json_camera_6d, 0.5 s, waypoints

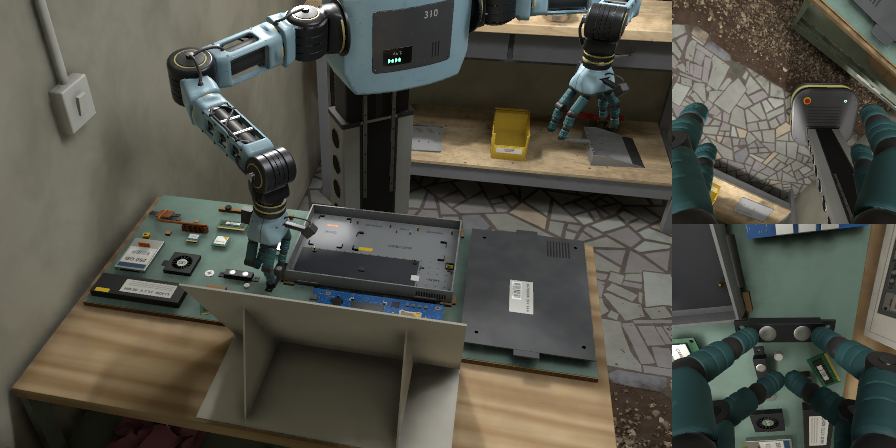R -131 78 1282, -9 78 62, -31 58 -76, 39, tips 19 -27 131, 19 29 132, -19 7 126, -19 -7 126. L 529 -214 1424, 3 80 61, -93 25 -27, 112, tips 19 66 131, 19 -66 131, -19 -66 131, -19 66 131. Base. Camera 925, -3 -80 -60
{"right": {"position": [-0.131, 0.078, 1.282], "rotation": [0.948, 0.258, -0.187, -0.306, 0.576, -0.758], "gripper": 0.039, "thumb": [0.019, -0.027, 0.131], "index": [0.019, 0.029, 0.132], "middle": [-0.019, 0.007, 0.126], "ring": [-0.019, -0.007, 0.126]}, "left": {"position": [0.529, -0.214, 1.424], "rotation": [0.365, 0.554, -0.748, -0.931, 0.245, -0.272], "gripper": 0.112, "thumb": [0.019, 0.066, 0.131], "index": [0.019, -0.066, 0.131], "middle": [-0.019, -0.066, 0.131], "ring": [-0.019, 0.066, 0.131]}, "base": [0.000, 0.000, 0.000]}

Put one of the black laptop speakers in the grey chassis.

{"right": {"position": [-0.008, 0.041, 1.325], "rotation": [0.956, -0.091, 0.280, 0.280, 0.575, -0.768], "gripper": 0.024, "thumb": [0.019, -0.012, 0.127], "index": [0.019, 0.007, 0.125], "middle": [-0.019, 0.007, 0.125], "ring": [-0.019, -0.007, 0.125]}, "left": {"position": [0.529, -0.214, 1.424], "rotation": [0.364, 0.553, -0.749, -0.931, 0.244, -0.272], "gripper": 0.112, "thumb": [0.019, 0.066, 0.131], "index": [0.019, -0.066, 0.131], "middle": [-0.019, -0.066, 0.131], "ring": [-0.019, 0.066, 0.131]}, "base": [0.000, 0.000, 0.000]}
